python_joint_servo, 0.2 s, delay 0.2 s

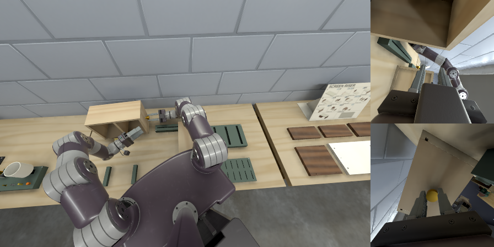R joints 15 96 15 49 -80 -87 -16, 564 -101 893, 44 90 0, -73 36 -58, 29. L joints 5 71 28 75 -88 -90 97, 453 1 972, 13 -99 0, 1 1 100, 34. Torso joints 821. Base. Head -34 60. Camera -1 -38 1679, 41 -28 -87, -57 -82 0
right.servo_j([0.270, 1.675, 0.267, 0.852, -1.395, -1.511, -0.283])
right.gripper.move(0.029)
left.servo_j([0.092, 1.235, 0.487, 1.317, -1.536, -1.572, 1.685])
left.gripper.move(0.034)
torso.move(0.821)
base.move(0.000, 0.000, 0.000)
head.move(-0.601, 1.050)

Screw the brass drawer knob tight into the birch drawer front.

right.servo_j([0.269, 1.692, 0.229, 0.881, -1.391, -1.516, 0.109])
right.gripper.move(0.025)
left.servo_j([0.092, 1.236, 0.487, 1.316, -1.536, -1.572, 1.685])
